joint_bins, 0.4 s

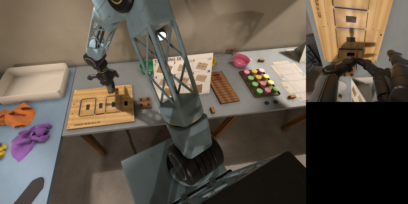R joints -5 36 15 111 -28 36 57, 666 150 171, 5 -11 -99, 95 -29 8, 0, tips 0 -12 175, 30 95 177, 0 8 177, -30 100 174. Torso joints 583. Base. Head -25 56. Camera 4 173 922, 50 -23 -83, -42 -91 0

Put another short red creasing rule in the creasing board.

110 161 125 84 128 140 135 0 128 128 128 128 128 128 128 128 128 128 128 128 128 128 128 128 128 128
